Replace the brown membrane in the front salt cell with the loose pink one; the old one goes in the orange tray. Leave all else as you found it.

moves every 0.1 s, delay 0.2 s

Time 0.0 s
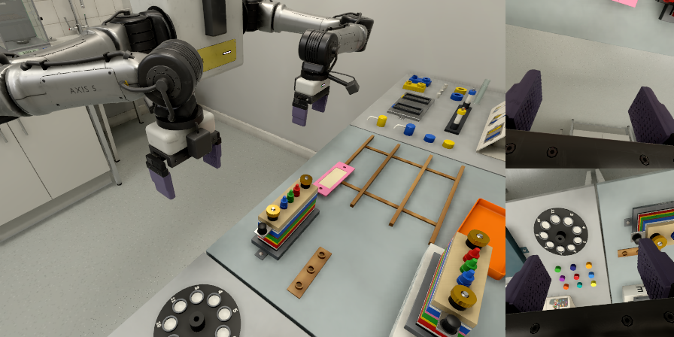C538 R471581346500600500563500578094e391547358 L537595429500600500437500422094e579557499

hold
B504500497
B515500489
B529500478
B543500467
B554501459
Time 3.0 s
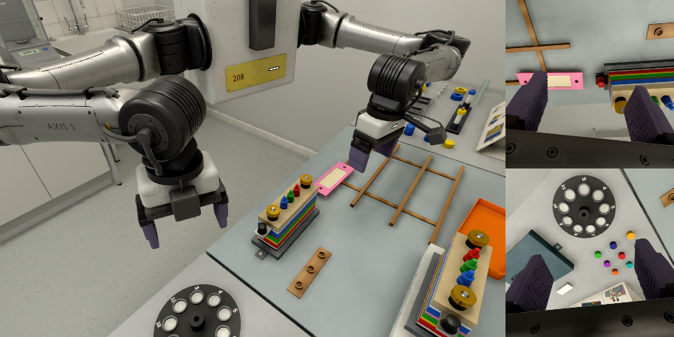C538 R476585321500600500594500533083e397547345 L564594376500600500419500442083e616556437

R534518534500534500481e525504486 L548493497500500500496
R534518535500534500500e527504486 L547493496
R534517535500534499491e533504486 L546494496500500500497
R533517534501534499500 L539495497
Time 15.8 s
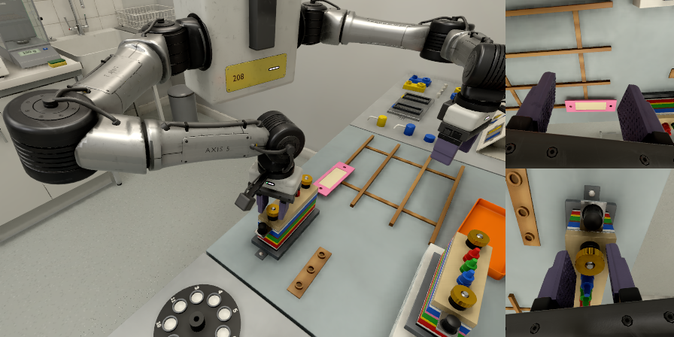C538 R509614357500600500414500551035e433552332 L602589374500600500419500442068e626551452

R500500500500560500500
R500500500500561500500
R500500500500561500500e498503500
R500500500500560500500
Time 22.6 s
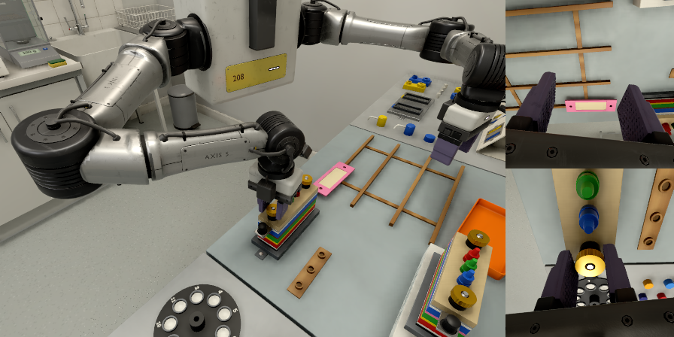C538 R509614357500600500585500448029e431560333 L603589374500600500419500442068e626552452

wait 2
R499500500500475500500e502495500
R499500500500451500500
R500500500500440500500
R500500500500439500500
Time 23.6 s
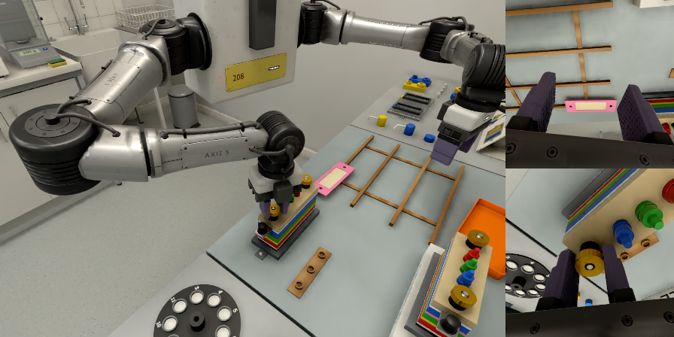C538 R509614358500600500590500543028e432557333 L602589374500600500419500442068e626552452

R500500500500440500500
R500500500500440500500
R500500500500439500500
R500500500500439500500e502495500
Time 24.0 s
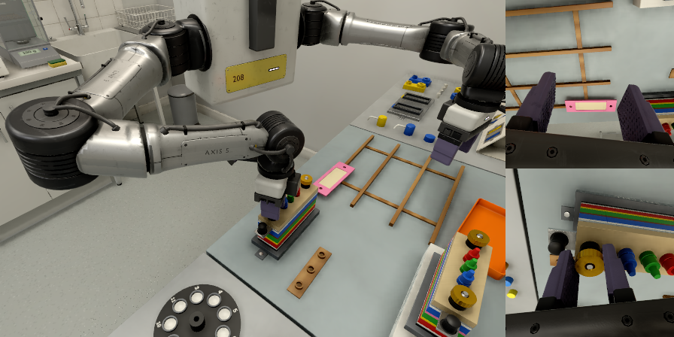C538 R509614357500600500514500599028e432555333 L603589374500600500419500442068e626552452

R500500500500440500500
R500500501500439501500
R500500501500439501500e502494499
R500500501501439500500
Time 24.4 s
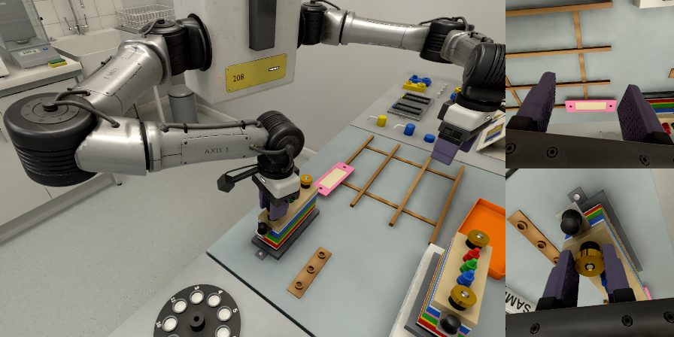C538 R509614357500600500432500574028e433553333 L603589374500600500419500442068e626552452

R500500501501440500500
R500500501500440500500e502496500
R500500501500440500500
R500500501500439501500
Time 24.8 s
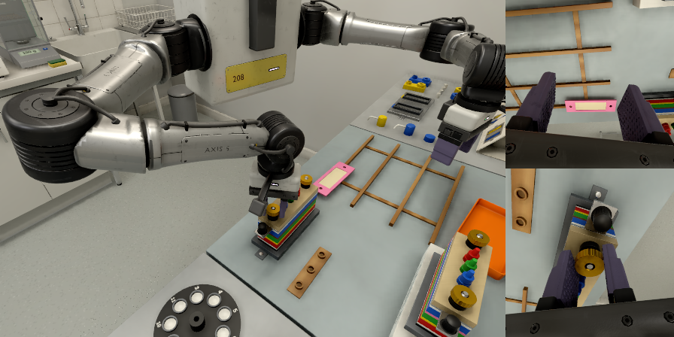C538 R509614357500600500400500506028e433552332 L603589374500600500419500442068e626552452

R499500501500439501500e502494499
R499500501500440500500
R499500501500439500500
R499500501500442501510
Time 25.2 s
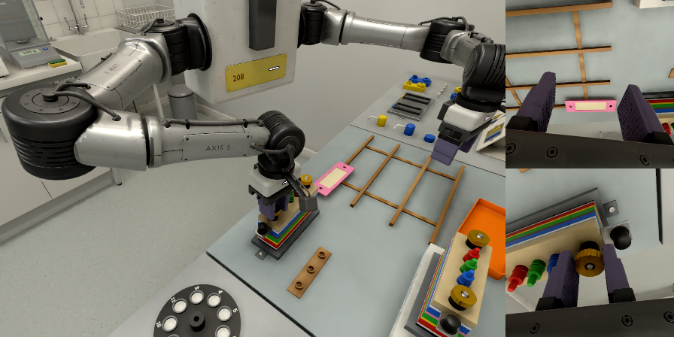C538 R509614357500600500440500420028e433549332 L603589374500600500419500442068e626552452

R499500500500459501506
R499500500500482500500
R499500500500516500500e499497500
R499500500500544500500
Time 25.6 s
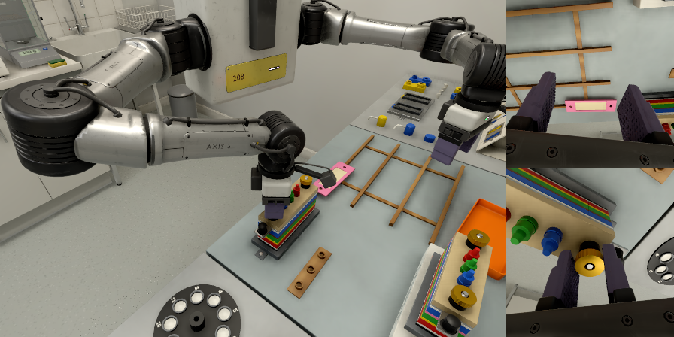C538 R509614357500600500503500400028e434549332 L603589374500600500419500442068e626552452

R500500500500558500500
R500500500500561500500
R501500500500561500500e501502500
R500500500500561500500
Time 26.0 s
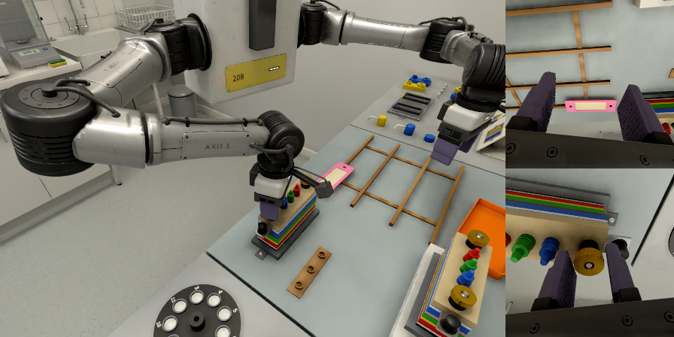C538 R509614357500600500456500410034e433549332 L602589374500600500419500442068e626552452

R500500500499561500500
R500500500500560500500
R500500500500560500500e499502500
R500500500500561500500
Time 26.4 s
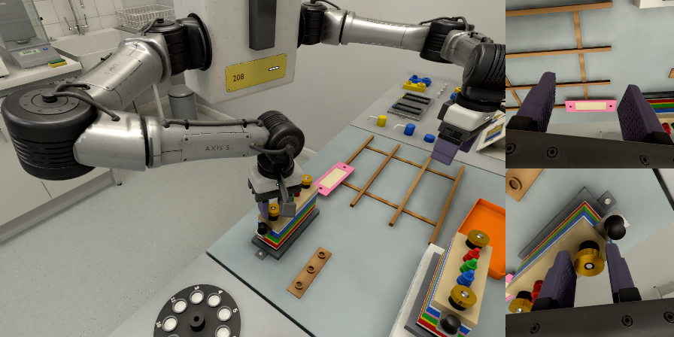C538 R509614357500600500401500489034e433552332 L603589374500600500419500442068e626552452

R500500500500561500500
R500501500500561500500
R500501500500561500500e499502500
R500500500500561500500
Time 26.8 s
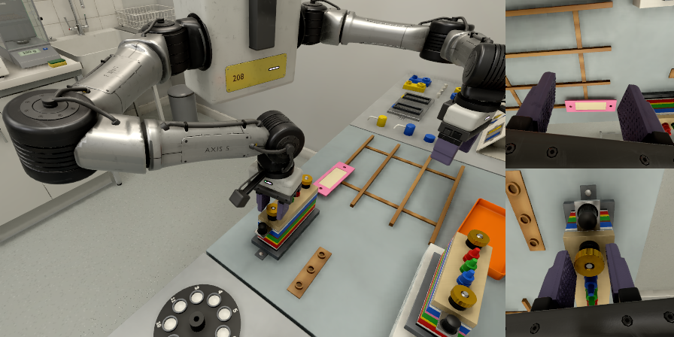C538 R509614357500600500421500561034e433553332 L603589374500600500419500442068e626552452

R500499500500561500500
R500500500500561500500
R500501500500561500500
R500500500500561500500e499502500
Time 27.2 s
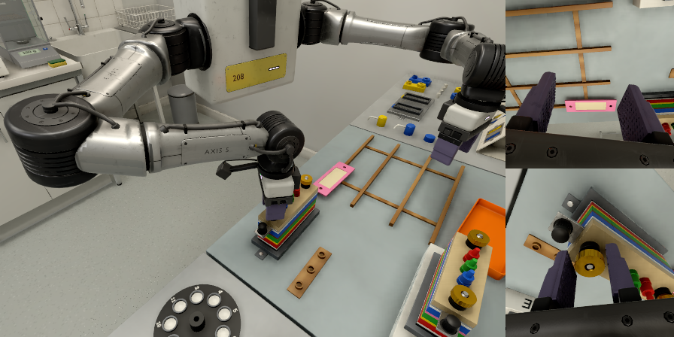C538 R509614357500600500509500600034e432555333 L603589374500600500419500442068e626552452

R500500500500560500500
R500500500500560500500
R500501500500561500500
R500500500500561500500e501504501
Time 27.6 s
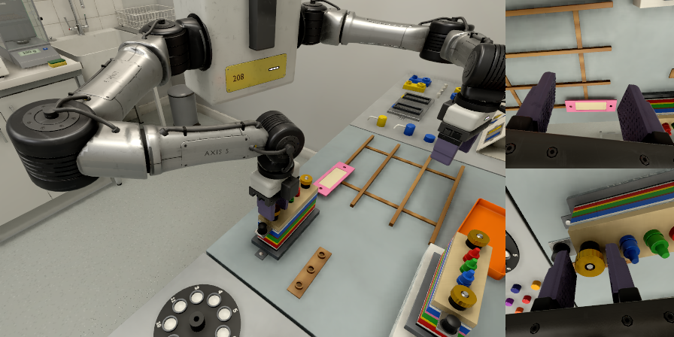C538 R509614357500600500582500557034e432557333 L603589374500600500419500442068e626552452

R500500500500561500500
R500500500500557500465
R500500500500541500500
R500500500500518500500
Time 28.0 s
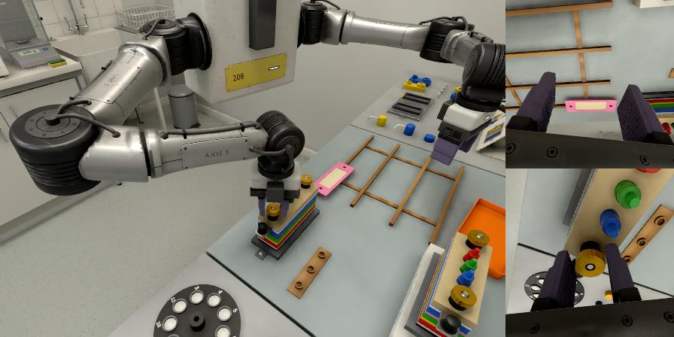C538 R509614357500600500596500472034e431559333 L603589374500600500419500442068e626552452

R500500500500485500500e501495499
R500500500500457500500
R500500500500443500500
R500500500500440500500
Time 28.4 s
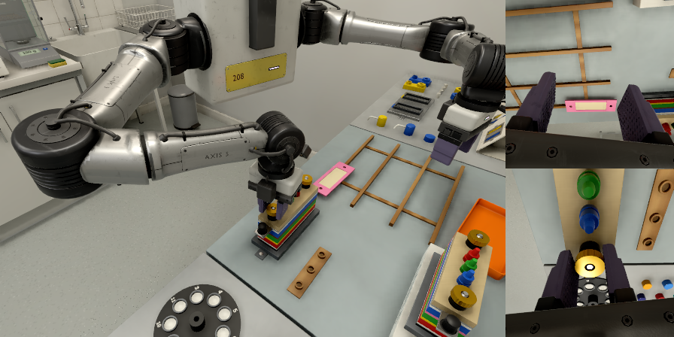C538 R509614357500600500594500466028e432559333 L603589374500600500419500442068e626552452

R500500500500440500500e500493499
R500500500500440500500
R500500500500440500500
R500500500500440500500
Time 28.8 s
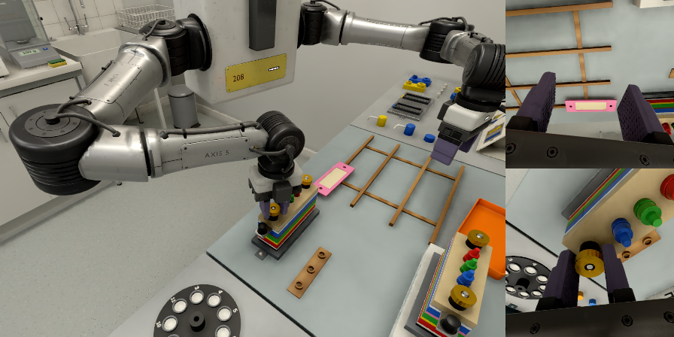C538 R509614357500600500592500539028e432557333 L603589374500600500419500442068e626552452

R500500500500440500500e500493499
R500500500500440500500
R500500500500439500500
R500500500500440500500
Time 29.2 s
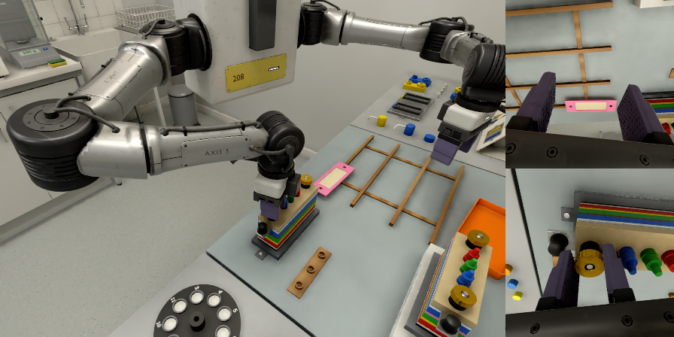C538 R509614357500600500529500596028e432555333 L603589374500600500419500442068e626552452

R500500500500440501500e501494499
R500500500500440501500
R500500500500440500500
R500500501500440500500e502495500
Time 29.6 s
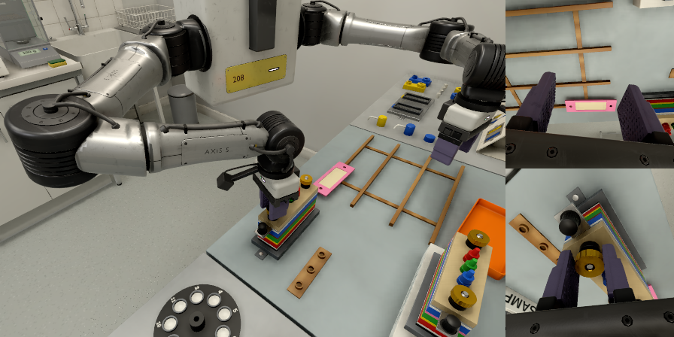C538 R509614357500600500445500584028e432553333 L603589374500600500419500442068e626552452

R500500501500440501500
R500500501501440501500
R500500501501440501500
R500500500500440500500e502493499
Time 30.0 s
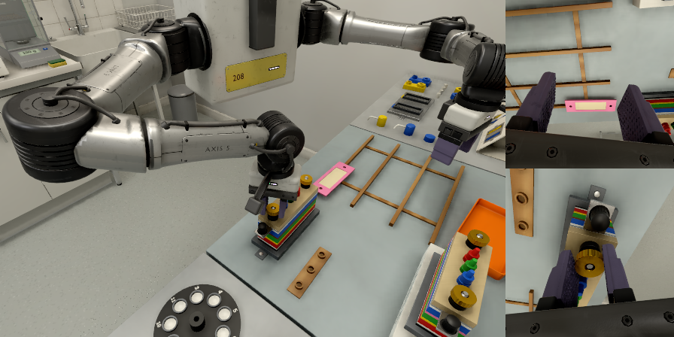C538 R509614357500600500401500512028e433551332 L603588374500600500419500442068e626551452

R500500500500440500500
R499500500500440500500
R500500501501440500500
R500500500501443500500
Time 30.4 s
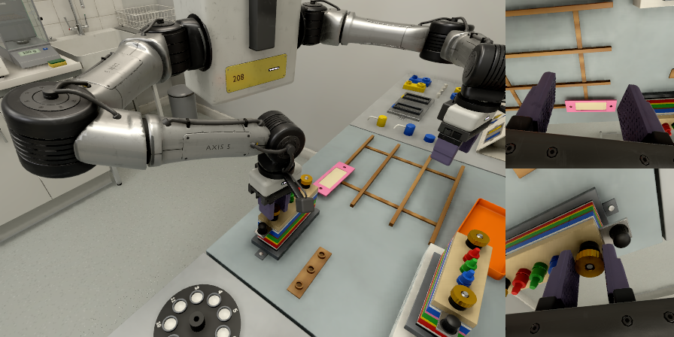C538 R509614357500600500435500424028e434549332 L602589374500600500419500442068e626552452

R500500500500459500500e502495500
R500499500500478500500
R500498500500491500500
R500496500
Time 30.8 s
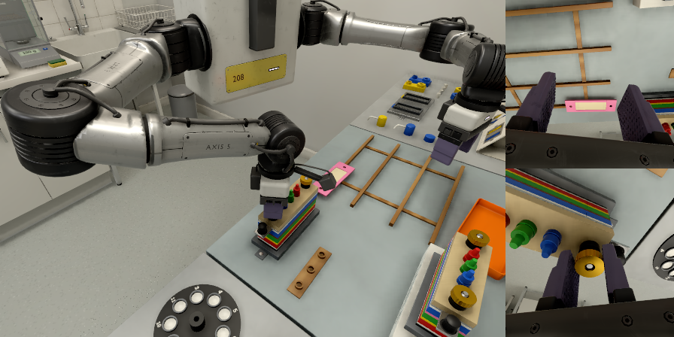C538 R509614358500600500499500400028e434548332 L603589374500600500419500442068e626552452

hold
hold
hold
R500493500500506500500
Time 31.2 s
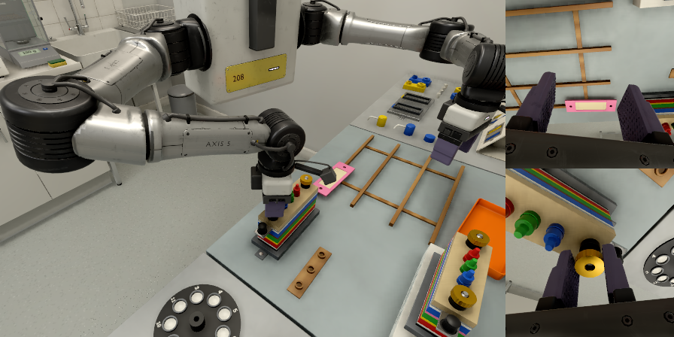C538 R509613358500600500503500400028e434547332 L602589374500600500419500442068e626552452

R500485500500514500500
R502478500500524500500
R506477500500534500500
R515484501500540500500
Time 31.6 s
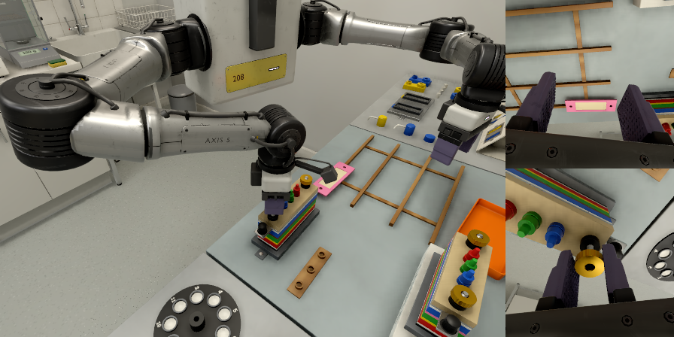C538 R509609358500600500489500401028e433545332 L603589374500600500419500442068e626552452

R524495502500544500500e525496497
R534508503500545500500e538501497
R540517503499545500500
R543523504499545500500
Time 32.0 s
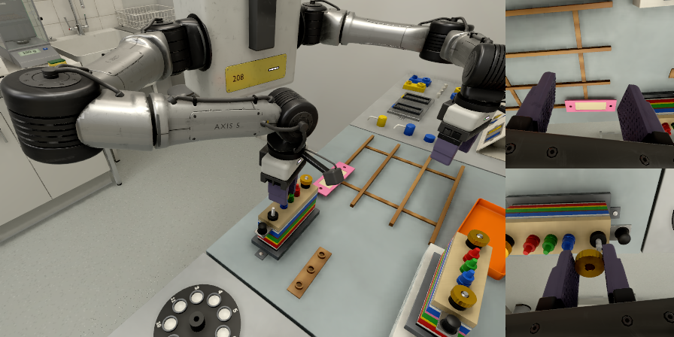C538 R517604358500600500435500424028e443544332 L602589374500600500419500442068e626552452

R544525504500546499500
R539528503500546499500
R532529503499545500500e534517505
R525529502499545500500
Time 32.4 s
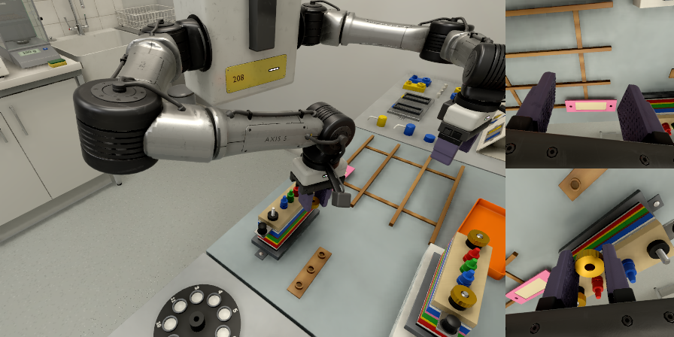C538 R535613360500600500402500480028e462551333 L603589374500600500419500442068e626552452

R520528501499544499500
R513526501500539499500
R508523501500530499500
R505521500500519500500
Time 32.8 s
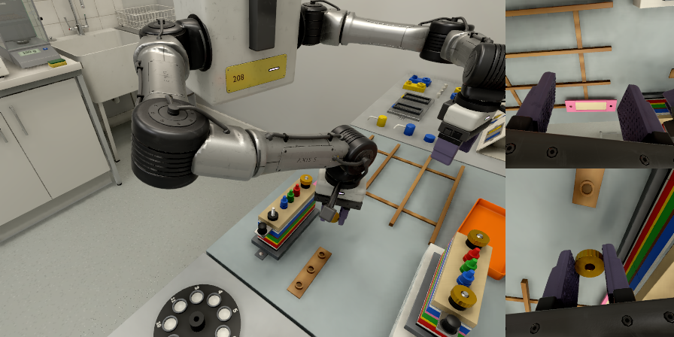C538 R544624361500600500407500536028e470557335 L603589374500600500419500442068e626552452

R503519500500510500500
R501518500
R500516500e503506502
R500515500
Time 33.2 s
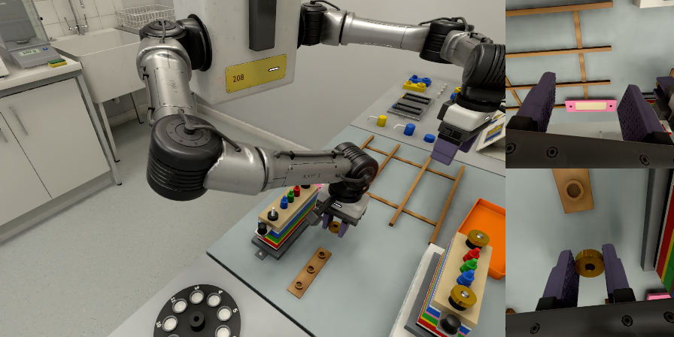C538 R547634361500600500423500564028e473565336 L603589374500600500419500442068e626552452

R500513500500500500510
R500508500
hold
R500500500
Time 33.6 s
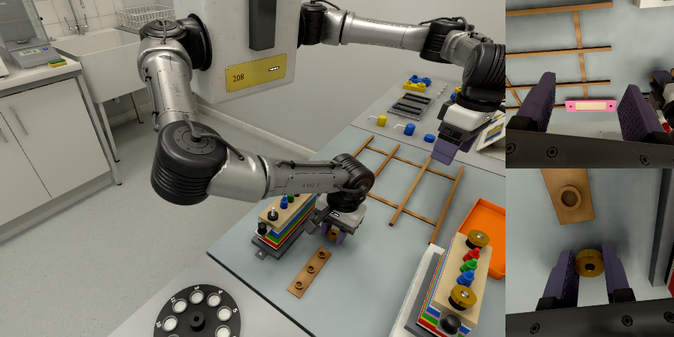C538 R547641361500600500423500564028e474568337 L603589374500600500419500442068e626552452

hold
hold
hold
hold
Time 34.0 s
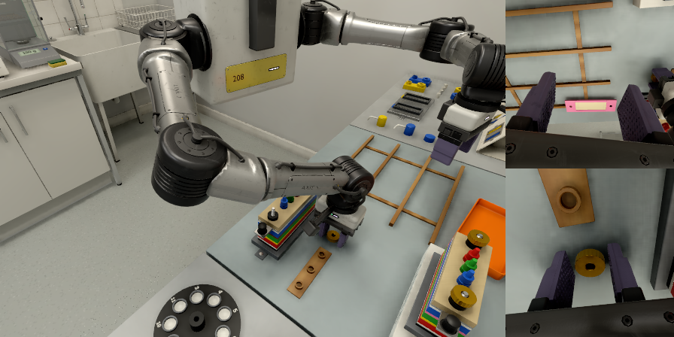C538 R547641361500600500423500564038e474568337 L603589374500600500419500442068e626552452

R500494499
R500487500
R500478500500501500500
R499473500500505500500
R498470502500513500500
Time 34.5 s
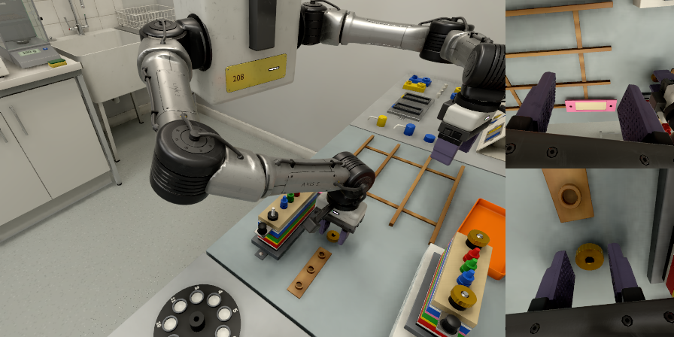C538 R547637362500600500423500564038e473566337 L603589374500600500419500442068e626552452

R496469505500523500500
R494467510500534500500e496482497
R491466514500542500500
R488466518500545500500
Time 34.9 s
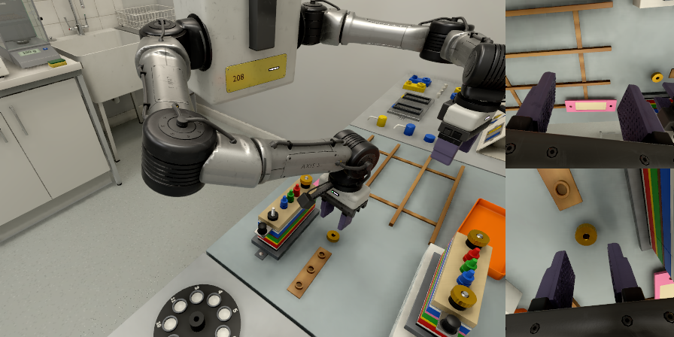C538 R545623364500600500447500585038e470559335 L603589374500600500419500442068e626552452

R485467522500546500500
R483468525500547500500
R482471527500548500500e495485499 Le500500499
R482478526500548500500e497487499
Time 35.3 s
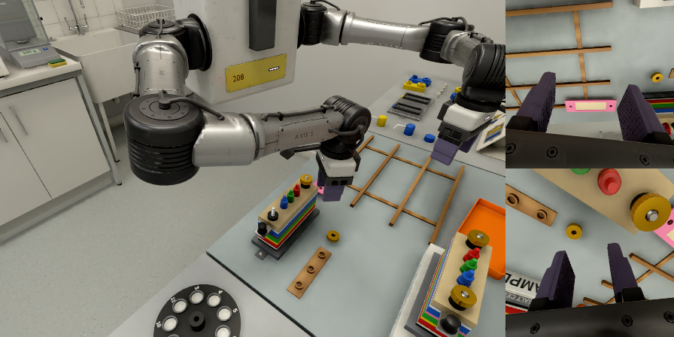C538 R540610371501600499502501600038e468554334 L603589374500600500419500442068e626552452

R484485522501547500500e499493500
R488495518501547500500e499499500
R491505513500547500500
R495513508500547500500
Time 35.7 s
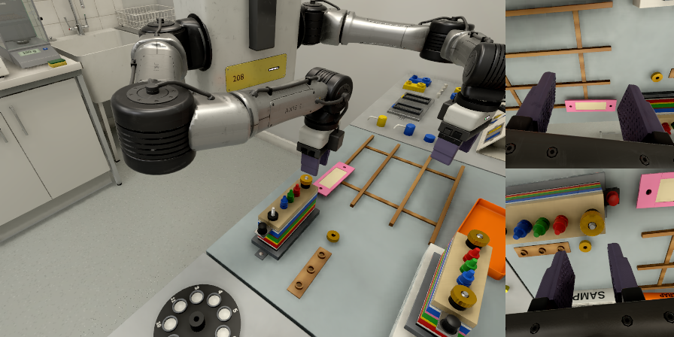C538 R533601381500600500565500576038e466549333 L603589374500600500419500442068e626552452

R498518503500547500500
R500519501500543500500
R500519500500537500500
R500517500500526499500e498510500
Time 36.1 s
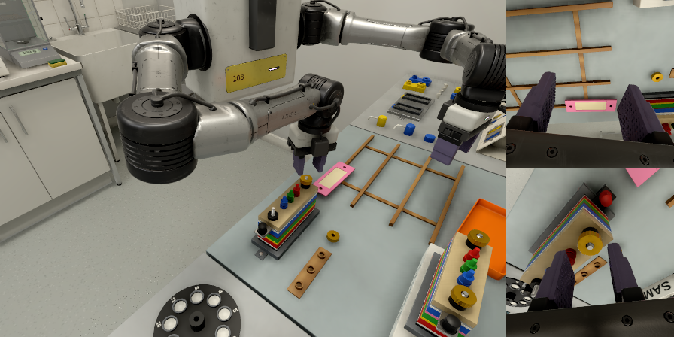C538 R531608384500600499599500510038e467555334 L603589374500600500419500442068e626552452

R500514500500516500462
R500507500500507500500
R500503500
hold
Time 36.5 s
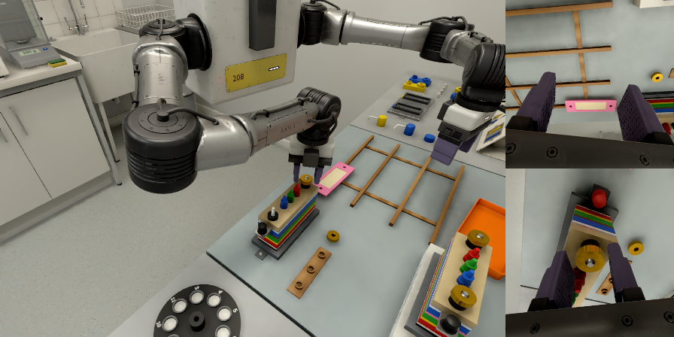C538 R531614384500600500599500483038e467558334 L603589374500600500419500442068e626552452

hold
hold
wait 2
R500500500500476500500
R500500500500451500500
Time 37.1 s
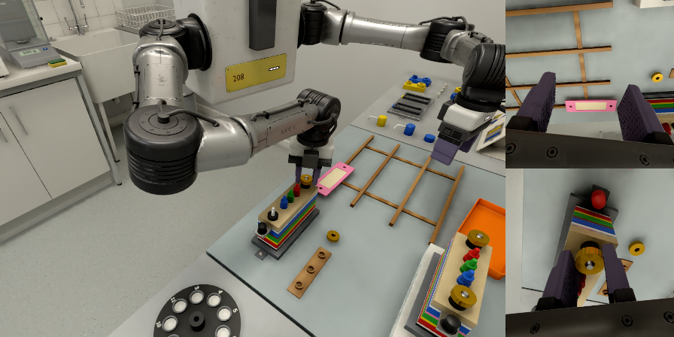C538 R531614384500600500599500483029e467559334 L603589374500600500419500442068e626552452

R500500500500440500500
R500500500500440501500e503491500
R500500500500440501500
R500500500500439501500
